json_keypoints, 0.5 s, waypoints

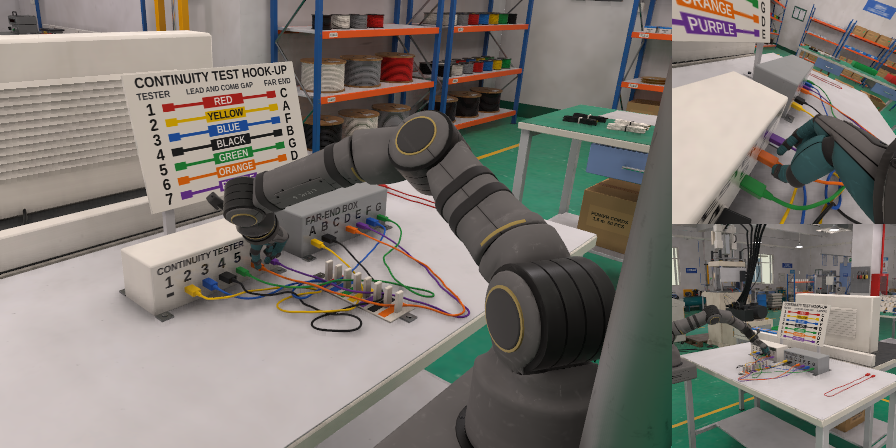R 645 -126 46, 42 0 -91, -3 -100 -2, 5, tips 8 29 103, 13 55 106, 5 37 53. Base. Camera -123 526 525, 62 -69 -37, -74 -68 3
{"arm": {"points": [595.0, -126.1, 155.2, 645.5, -113.4, 46.4, 644.7, -138.3, 46.0], "thumb": [7.6, 28.6, 103.2], "index": [13.0, 54.6, 105.5], "middle": [5.1, 37.5, 52.7]}, "base": [0.0, 0.0, 0.000]}

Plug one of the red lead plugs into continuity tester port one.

{"arm": {"points": [545.6, -117.0, 210.8, 597.8, -103.1, 102.7, 597.8, -131.0, 102.8], "thumb": [12.0, 24.9, 103.9], "index": [13.0, 54.1, 104.8], "middle": [5.1, 36.1, 60.6]}, "base": [-0.2, -0.1, 0.000]}
